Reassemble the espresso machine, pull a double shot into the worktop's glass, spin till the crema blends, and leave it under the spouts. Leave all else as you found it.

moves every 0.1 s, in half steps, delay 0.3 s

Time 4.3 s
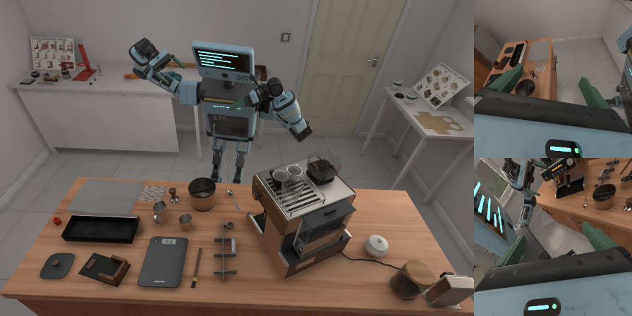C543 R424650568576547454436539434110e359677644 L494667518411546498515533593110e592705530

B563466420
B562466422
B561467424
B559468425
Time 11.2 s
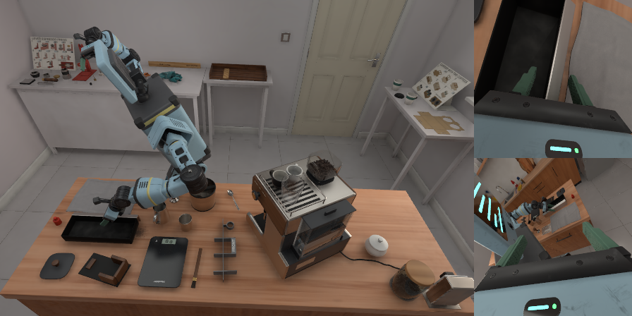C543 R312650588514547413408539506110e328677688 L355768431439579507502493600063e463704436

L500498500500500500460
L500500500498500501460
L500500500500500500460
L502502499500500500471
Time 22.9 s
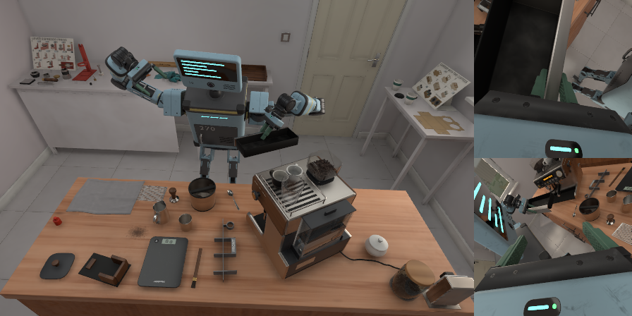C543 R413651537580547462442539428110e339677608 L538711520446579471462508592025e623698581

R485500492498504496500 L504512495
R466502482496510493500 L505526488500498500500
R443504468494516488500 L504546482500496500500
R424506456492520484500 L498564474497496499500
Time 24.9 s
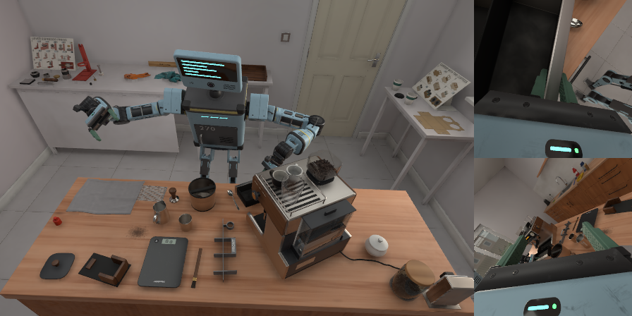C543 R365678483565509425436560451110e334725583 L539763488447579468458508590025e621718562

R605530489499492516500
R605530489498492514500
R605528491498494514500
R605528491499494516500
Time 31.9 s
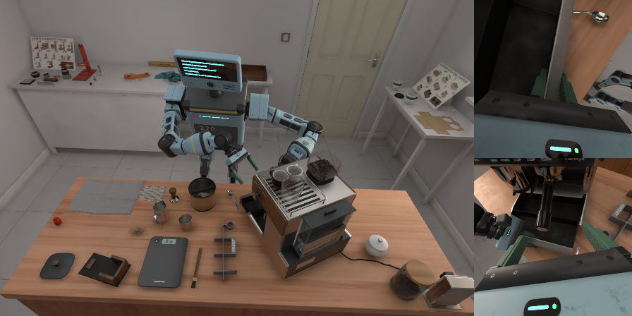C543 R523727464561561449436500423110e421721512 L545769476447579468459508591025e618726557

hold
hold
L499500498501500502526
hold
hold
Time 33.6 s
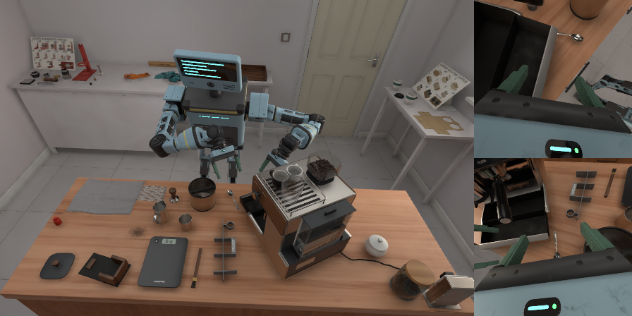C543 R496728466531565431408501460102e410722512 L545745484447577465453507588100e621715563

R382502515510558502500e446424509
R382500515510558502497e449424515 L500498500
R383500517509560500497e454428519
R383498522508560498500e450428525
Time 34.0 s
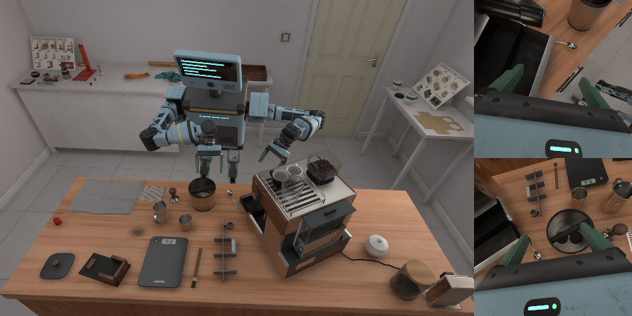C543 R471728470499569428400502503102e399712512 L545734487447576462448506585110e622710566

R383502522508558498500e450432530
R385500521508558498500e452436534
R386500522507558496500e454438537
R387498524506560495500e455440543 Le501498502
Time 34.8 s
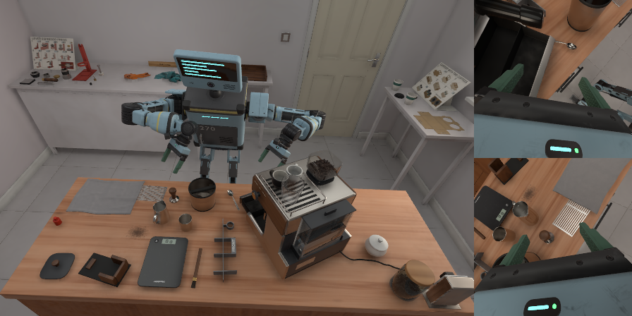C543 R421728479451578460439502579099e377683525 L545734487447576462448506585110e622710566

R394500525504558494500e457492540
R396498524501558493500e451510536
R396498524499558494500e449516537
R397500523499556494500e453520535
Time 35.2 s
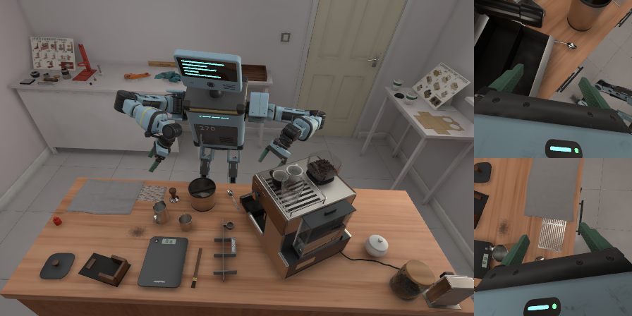C543 R397728485443581487478501598099e369673536 L545735487447576462448506585110e622710566

R399500522499556494500e457520535
R399500522499558494500e462518535
R399498522496558493500
R405498521495554496500
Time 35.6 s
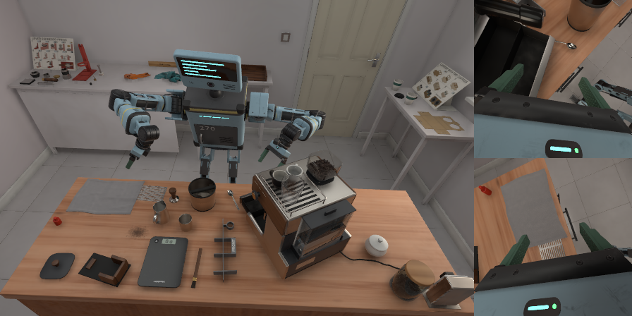C543 R375728490448585510522501598099e358676544 L545734487447576462448506585110e622710566

R420500519498546496500
R437500512498536496500
R457500508499524498500
R476500506499514498500
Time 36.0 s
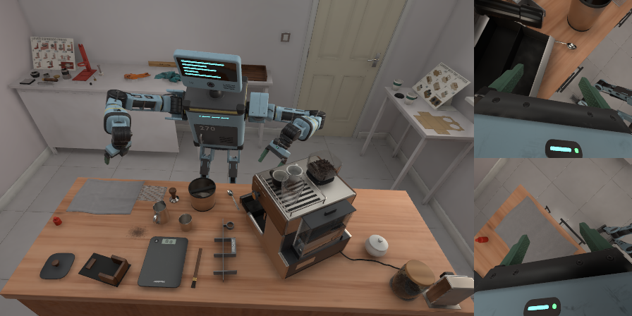C543 R354728495461587529560501580099e350680551 L545734487447576462448506585110e622710566

R490500503
hold
hold
hold
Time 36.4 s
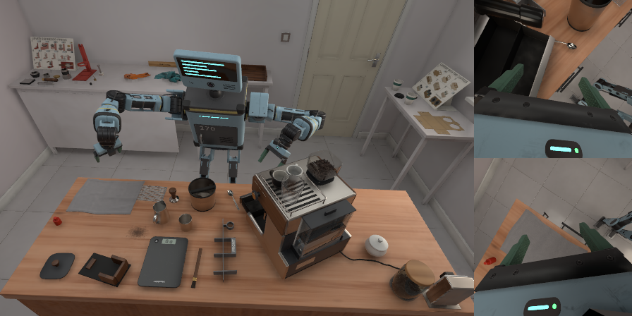C543 R345728497468588534572500569099e348683553 L545735487447576462448506585110e622710566

hold
B501500502
B504501508
B508502518
B513504530
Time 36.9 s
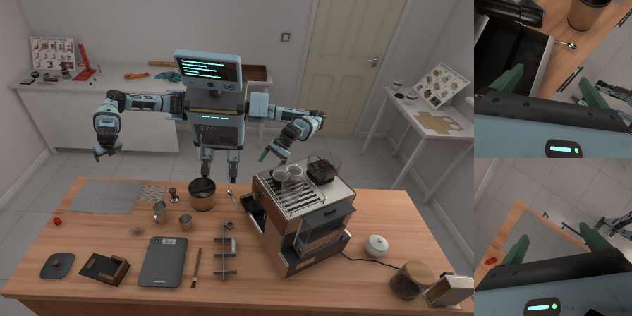C543 R345728497468588534572500569099e347683553 L545735487447576462448506585110e622710566

B518505540
B522506549
B525507557
B528509565
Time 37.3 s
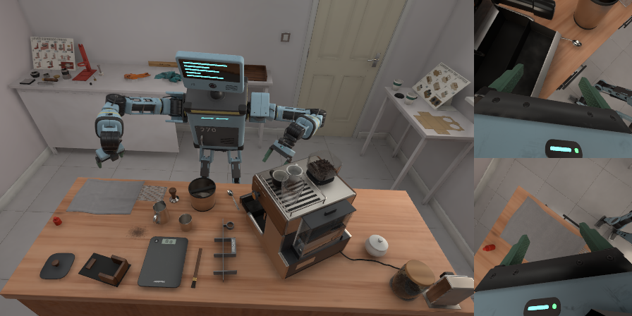C543 R353728484466589531567500574099e351683543 L553734488450576459443506582110e625710570

B531510571
B533510575
B534510577
B534511579
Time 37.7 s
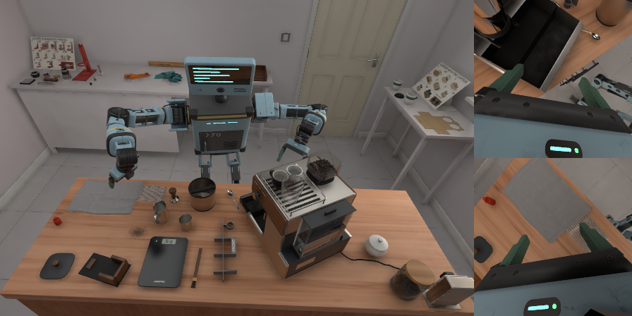C543 R379728452461588525553500585099e365683512 L575734491458576450429506570110e630710585

B534511577
B533511576
B531510572
B529509567
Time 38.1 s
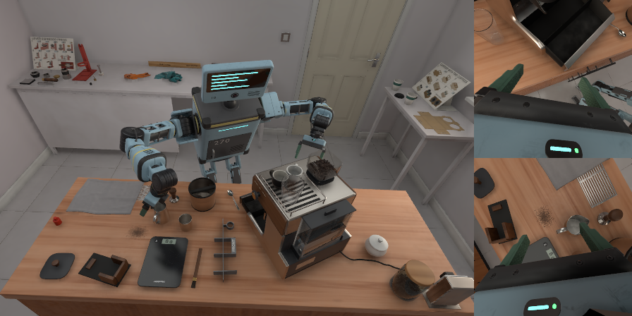C543 R421728417456588515531500595099e393683473 L603734502471576442414506551110e634710605

B526508560
B523506552
B519505543
B515504534
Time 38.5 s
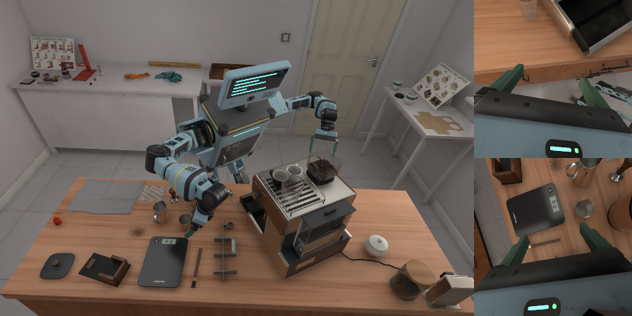C543 R466728396453588505510500599099e427683443 L625735517484576437405506532110e633710625

B510503524
B505501512
hold
hold
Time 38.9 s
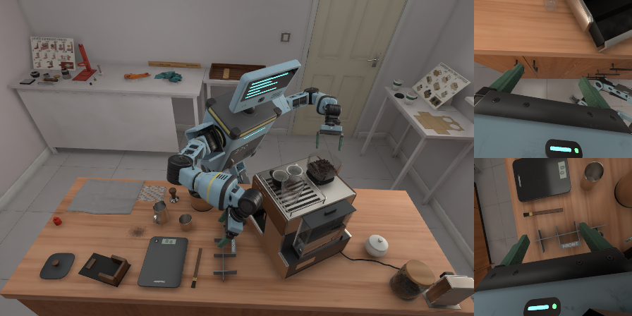C543 R493728388453588499498500600099e452683428 L636735528491576435402506520110e630710637

hold
hold
hold
R504510495
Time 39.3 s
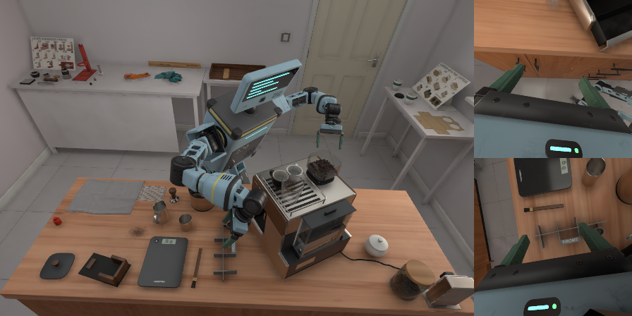C543 R495728387453588499497500600099e455683427 L636734529492576435402506519110e630710639

R509526491
R516548483
R523566475
R526574471500498500500
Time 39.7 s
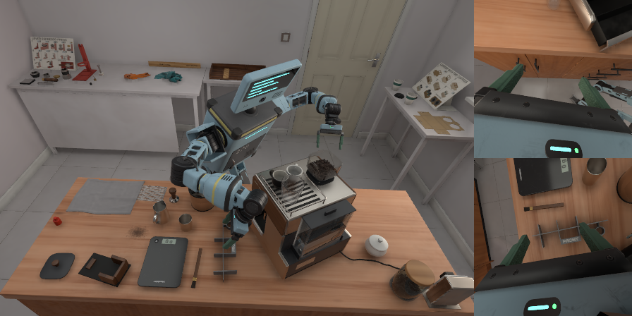C543 R496730387453588499497500600099e456683426 L637734529492576435402506519110e630710639

R527570473
R520552481
R512534489
R506516495
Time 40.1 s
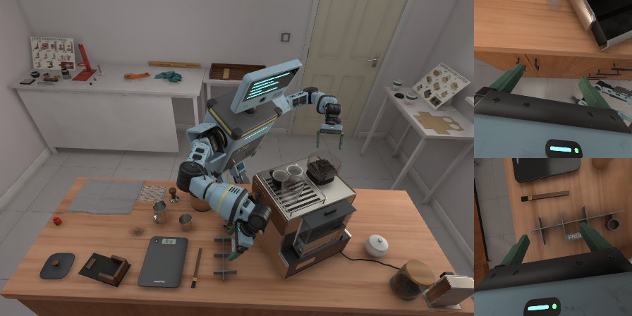C543 R501744381453588499496500600099e462688424 L637735529492576435402506519110e630710639

hold
hold
hold
R496512500
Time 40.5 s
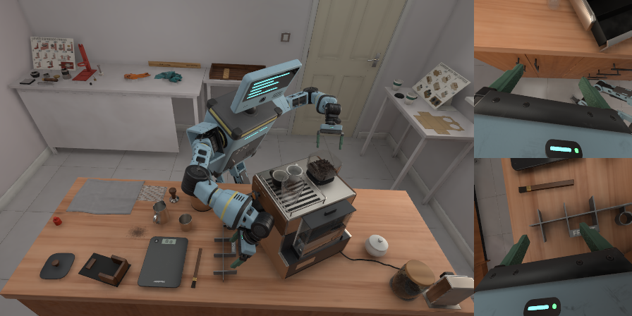C543 R503750379453588498496500600099e467692423 L637734529492576435402506519110e630710639

R493528499
R486552498
R481568498e487522497
R481570498e492520497
R488562499
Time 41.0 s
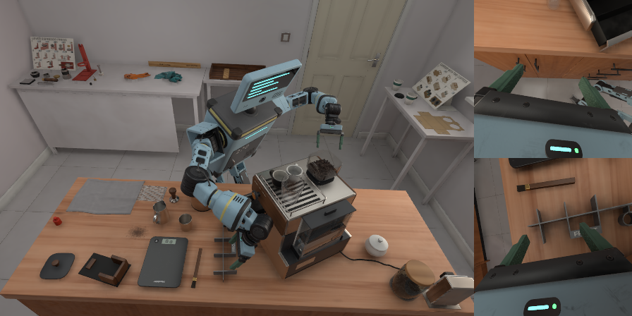C543 R502754379453588498496500600099e466693423 L637735529492576435402506519110e630710639

R494546501
R496532500
R497516499
R500506500
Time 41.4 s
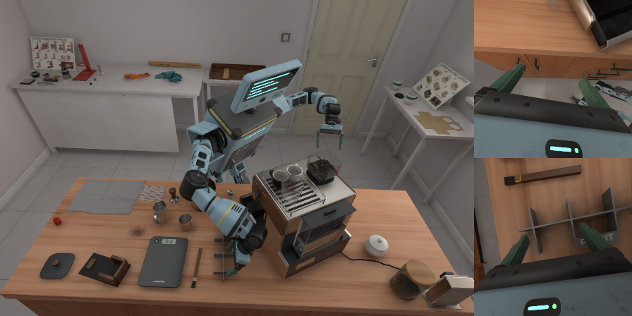C543 R499769379453588498496500600099e465698422 L637734529492576435402506519110e630710639

hold
R500500500499500498460
R500500500499500498460
R500500500500500500460
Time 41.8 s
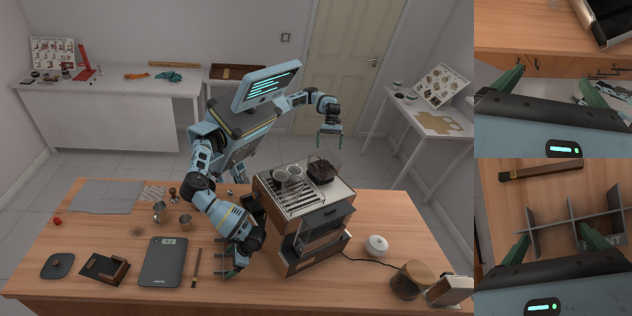C543 R498772379453588498496500600099e465700421 L637735529492576435402506519110e630710639

R500500500500500500460
R500500500500500500490
R500500500500500500490
R500500500500500500490
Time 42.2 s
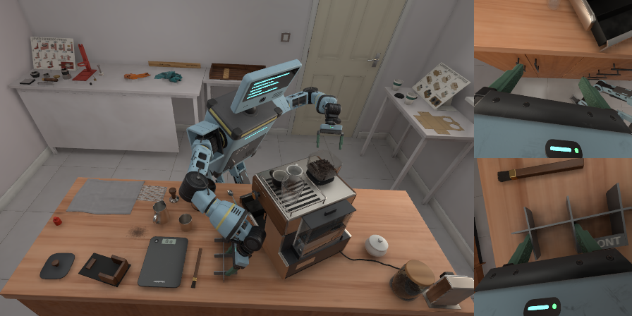C543 R498772379454589498496500600077e464700421 L637735529492576435402506519110e630710639

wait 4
R502486499
R502468499
R500442500501498502500
R499420503501494502500
R499404512501482502500
R500400522501470502500
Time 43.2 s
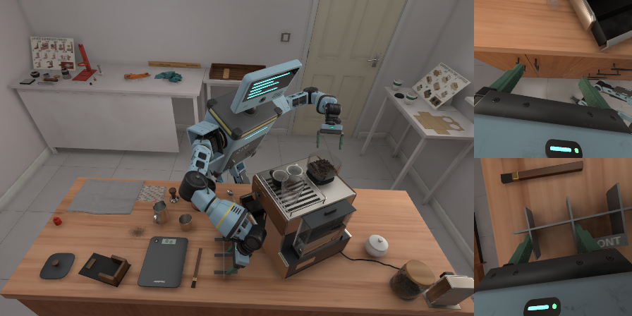C543 R499768379454589498496500600077e464698422 L637735529492576435402506519110e630710639

R499406525499464503500
R500420522501468502500e470464515
R501444515501478502500e485474510
R500466509501486502500e492484506
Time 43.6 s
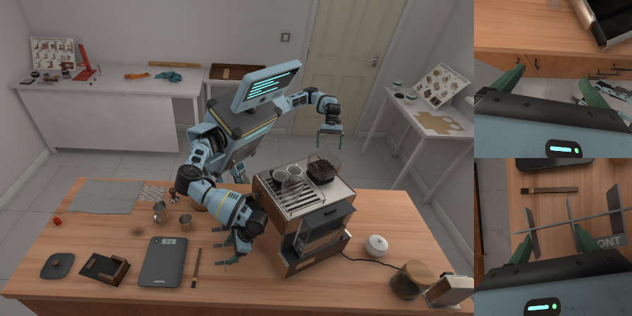C543 R499749381454588492483500599077e459691424 L637735529492576435402506519110e630710639

R500486504
hold
hold
hold
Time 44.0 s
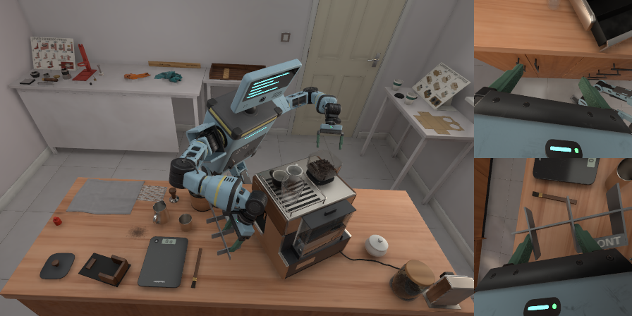C543 R499736385455588483465500594077e454685426 L637735529492576435402506519110e630710639

B499500499
B494505489
B485513473
B476521456
B470526445
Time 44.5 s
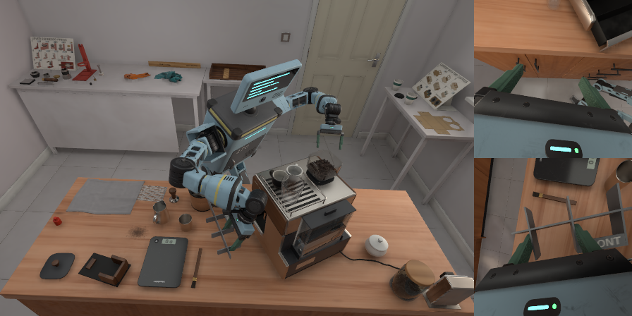C543 R499736385455588483464500593077e454685426 L637735529492576435402506519110e630711639

B468528441
B470527444
B476521455
R503500496 B485513472
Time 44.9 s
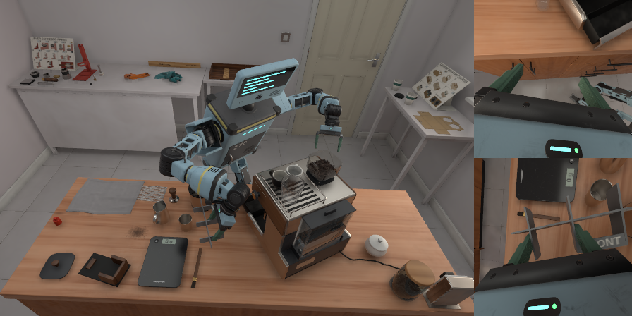C543 R478736399454588489476500597077e439685446 L632735526485576437405506530110e639711636

hold
hold
hold
hold
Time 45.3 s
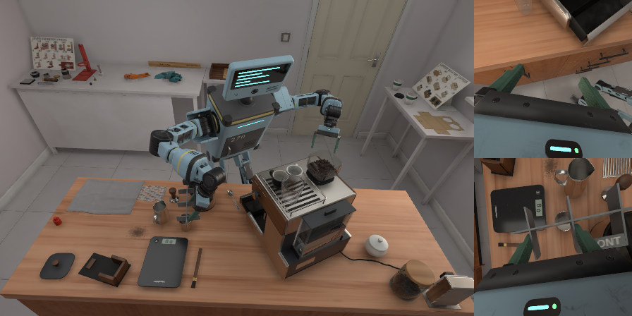C543 R457735420453588494489500599077e424685470 L627734524476576439410506543110e648711632

hold
hold
hold
hold
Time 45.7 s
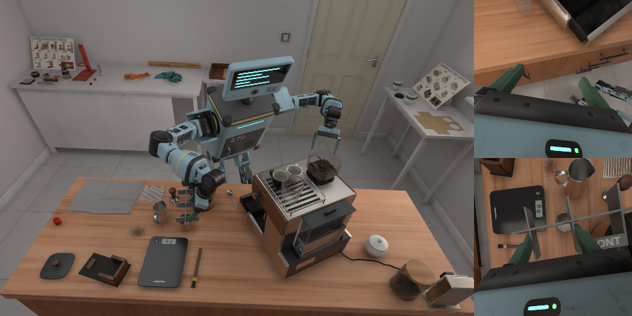C543 R457736418453588495489500599077e424685470 L627735523476576439410506543110e648711631

hold
hold
R507494510
R516486519500498500500
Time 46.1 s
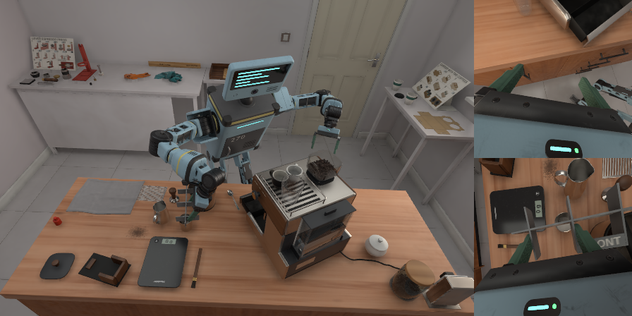C543 R457736419453588495489500599077e424685470 L627735523476576439410506543110e648711632

R533474535500494500500
R547468552500492500500
R553470569501488502500
R554478580501484502500
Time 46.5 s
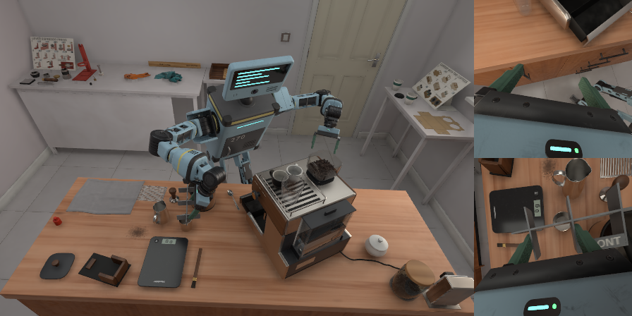C543 R459734421453588494489500599077e424684470 L627735523476576439410506543110e648711632

R554490585501480502500e511480503
R554498587503478501500e517476503
R554508589503476501500
R554514589502474499500
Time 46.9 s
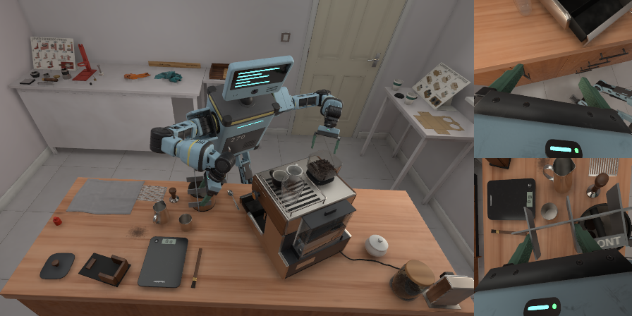C543 R470728435453587490479501598077e426680471 L627735523476576439410506543110e648711632

R555520586502472499500
R556524584501470502500
R560528582501468502500e566474493
R563532580503464501500e576456504
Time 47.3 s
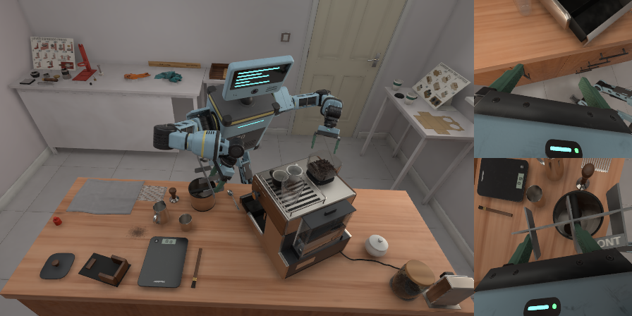C543 R481729454455587481462500592077e430676471 L627735523476576439410506543110e648710632

R566534576503462501500e588460505
R569534570500460500500e597480500
R579538563500456500500e605494498
R586540555501452502500e611502502
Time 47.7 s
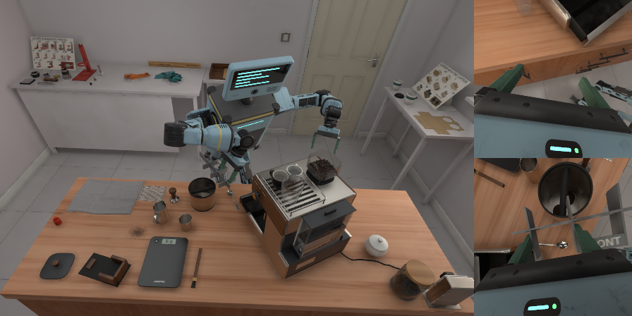C543 R494735471460587470440500580077e444670470 L627735523476576439410506543110e648711631

R593540545501446502500e606508506
R598538533500444500500e597518509
R603536517500442500500e581522510
R608532501500442500500e564524508
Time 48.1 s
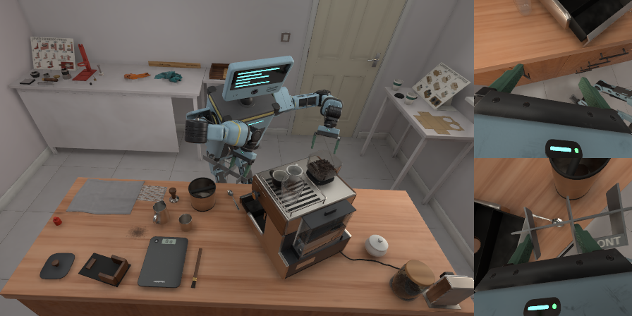C543 R511743485471586458418500557077e467667470 L627735523476576439410506543110e648711631

R609526485499444498500e546538497
R609520471499444498500
R604516458497446499500
R598510450497450499500
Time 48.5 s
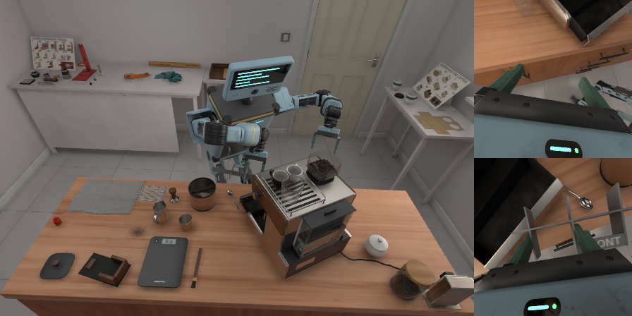C543 R533750489490585449402499518077e485671472 L627735523476576439410506543110e648711631

R587508451499456498500
R572506456499464498500
R552502466497474499500
R532500479497484499500e503500501
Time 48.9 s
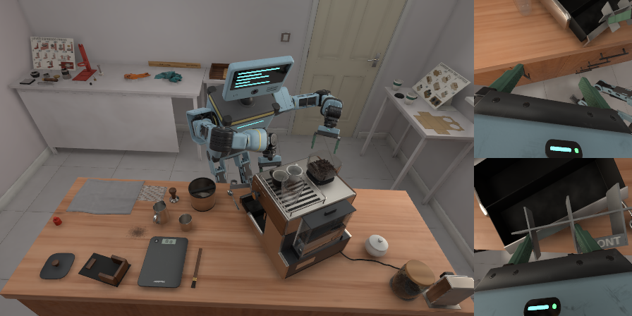C543 R555754481511585448402499478077e490679471 L627735523476576439410506543110e648711632

R515500490
hold
hold
hold
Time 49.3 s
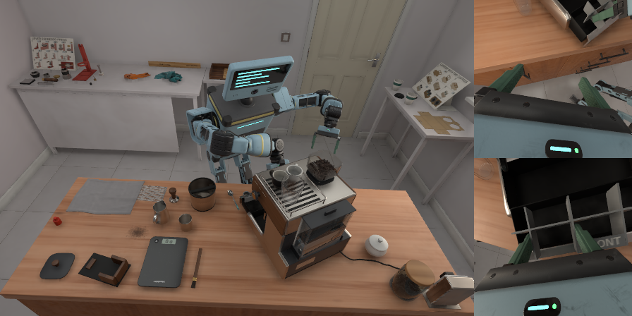C543 R567754474522584451409500459077e491681470 L627735523476576439410506543110e648710632

R508498494
R514496488501498497500
R514500488
R511506490501500497500
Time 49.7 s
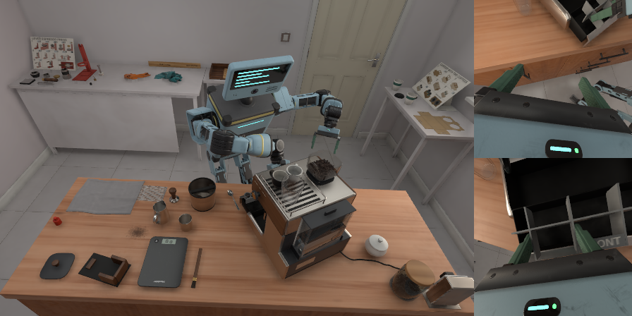C543 R567754474522584451409500459077e491681470 L627735523476576439410506543110e648710632

R506506495
hold
hold
hold
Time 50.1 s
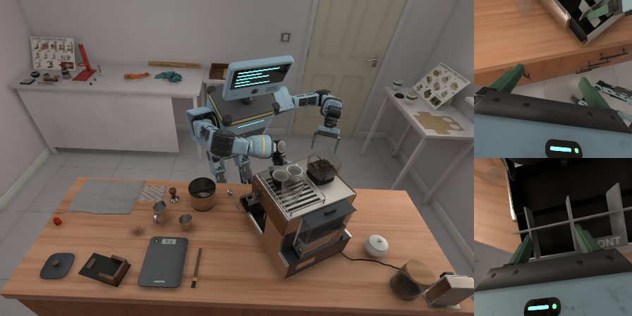C543 R570755471524584451409502458077e491683469 L627735523476576439410506543110e648710632

R500502500
R498506501
R498508501500502500500
R500510500
R502510499
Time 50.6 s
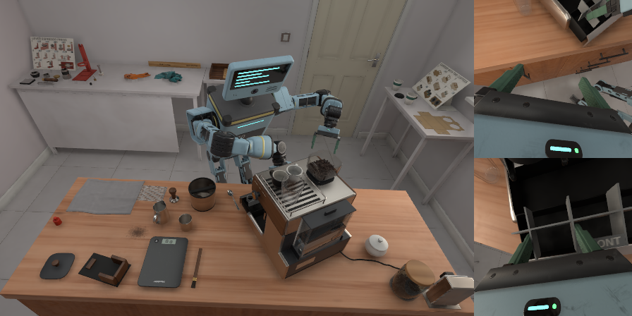C543 R570755471524584451409502458077e491683469 L627735523476576439410506543110e648710632

R502510499
R502512499
R499512498
R499512498
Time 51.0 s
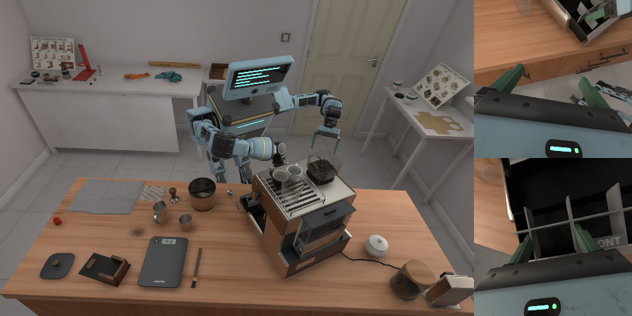C543 R570757471524584451409502459077e492684469 L627735523476576439410506543110e648710632

R502510499
R502510499
R502510499
R499512498
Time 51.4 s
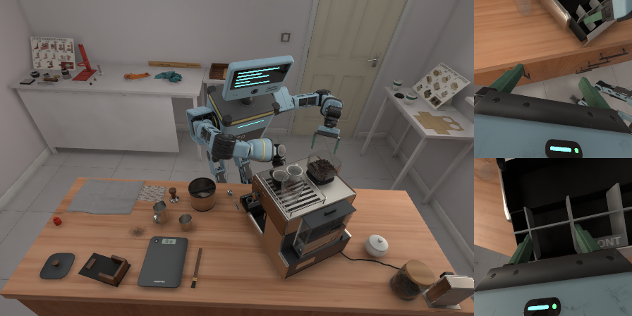C543 R570760471524584451409502459077e492686469 L627735523476576439410506543110e648710632

R499512498
R502512499
R502510499
R502510499
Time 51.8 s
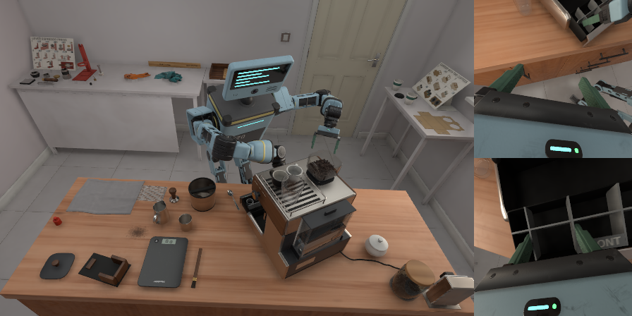C543 R570762471524584451409502459077e493687469 L627735523476576439410506543110e648710632

R502510499
R500512500
R499512498
R501512497
